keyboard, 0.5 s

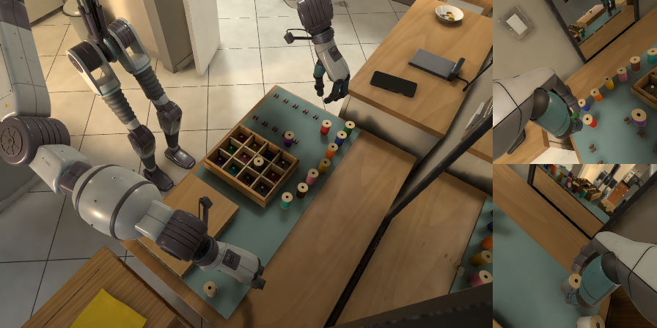R -25 830 178, -1 100 1, 92 1 -38, 42, tips 21 27 154, 30 89 154, 5 90 155. L 244 715 696, -1 100 0, -68 -1 73, 13, tips 21 -42 153, 30 -74 154, 6 -75 154. Camera 899, -1 85 52, 100 1 0

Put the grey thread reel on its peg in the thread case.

R> x20 thumb 1 6 0 index 0 -8 0 middle 1 -8 0 L> x1
